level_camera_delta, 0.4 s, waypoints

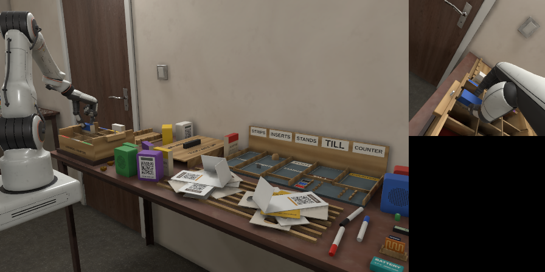R -610 334 1606, 5 100 6, 65 -8 76, 10, tips 21 44 177, 22 86 178, 9 64 89, -15 61 79, -31 60 72. Base. Camera 470, 0 25 97, 100 2 0

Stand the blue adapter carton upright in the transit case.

R500520501500500500490t501510497i501491497m500500500r500500500l501499500 B500500500
